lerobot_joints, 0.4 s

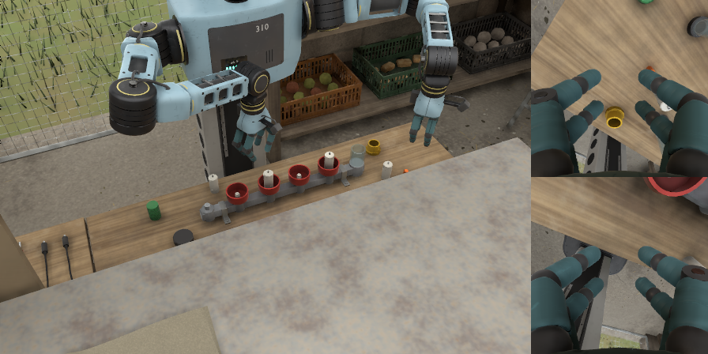R joints 97 23 -104 138 -94 78 -1, 240 -28 891, 0 0 -100, 42 -91 0, 35, tips 19 -26 131, 19 26 131, -19 25 131, -19 -25 131. L joints 111 90 -114 120 -92 87 -16, 379 390 911, 0 -1 -100, 69 -72 1, 35, tips 19 26 131, 19 -25 131, -19 -25 131, -19 25 131. Torso joints 663. Base. Camera 1195 -341 1783, -67 24 -70, 36 93 -3
{"right_j1.pos": 97.4, "right_j2.pos": 23.3, "right_j3.pos": -103.8, "right_j4.pos": 137.7, "right_j5.pos": -94.0, "right_j6.pos": 77.5, "right_j7.pos": -0.6, "right_grip.pos": 31, "right_thumb_x.pos": 19.0, "right_thumb_y.pos": -25.7, "right_thumb_z.pos": 131.3, "right_index_x.pos": 18.6, "right_index_y.pos": 25.7, "right_index_z.pos": 131.1, "right_middle_x.pos": -18.6, "right_middle_y.pos": 25.2, "right_middle_z.pos": 131.0, "right_ring_x.pos": -18.6, "right_ring_y.pos": -25.4, "right_ring_z.pos": 130.9, "left_j1.pos": 110.9, "left_j2.pos": 90.0, "left_j3.pos": -114.0, "left_j4.pos": 119.9, "left_j5.pos": -91.7, "left_j6.pos": 87.1, "left_j7.pos": -16.2, "left_grip.pos": 31, "left_thumb_x.pos": 18.7, "left_thumb_y.pos": 25.7, "left_thumb_z.pos": 131.4, "left_index_x.pos": 18.6, "left_index_y.pos": -25.5, "left_index_z.pos": 130.9, "left_middle_x.pos": -18.6, "left_middle_y.pos": -25.2, "left_middle_z.pos": 130.7, "left_ring_x.pos": -18.6, "left_ring_y.pos": 25.2, "left_ring_z.pos": 130.9, "t1.pos": 663.4, "forward.pos": 0.0, "left.pos": 0.0, "turn_left.pos": 0.0}

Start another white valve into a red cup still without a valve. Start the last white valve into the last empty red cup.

{"right_j1.pos": 97.3, "right_j2.pos": 22.2, "right_j3.pos": -103.6, "right_j4.pos": 136.9, "right_j5.pos": -93.7, "right_j6.pos": 77.7, "right_j7.pos": -0.4, "right_grip.pos": 32, "right_thumb_x.pos": 19.0, "right_thumb_y.pos": -25.9, "right_thumb_z.pos": 131.2, "right_index_x.pos": 18.6, "right_index_y.pos": 26.5, "right_index_z.pos": 131.1, "right_middle_x.pos": -18.6, "right_middle_y.pos": 24.5, "right_middle_z.pos": 131.0, "right_ring_x.pos": -18.6, "right_ring_y.pos": -25.2, "right_ring_z.pos": 130.8, "left_j1.pos": 110.8, "left_j2.pos": 90.4, "left_j3.pos": -114.1, "left_j4.pos": 119.3, "left_j5.pos": -91.7, "left_j6.pos": 86.8, "left_j7.pos": -17.1, "left_grip.pos": 32, "left_thumb_x.pos": 18.7, "left_thumb_y.pos": 25.7, "left_thumb_z.pos": 131.5, "left_index_x.pos": 18.6, "left_index_y.pos": -26.2, "left_index_z.pos": 130.9, "left_middle_x.pos": -18.6, "left_middle_y.pos": -24.6, "left_middle_z.pos": 130.6, "left_ring_x.pos": -18.6, "left_ring_y.pos": 25.0, "left_ring_z.pos": 131.0, "t1.pos": 663.4, "forward.pos": 0.1, "left.pos": -97.5, "turn_left.pos": 0.2}
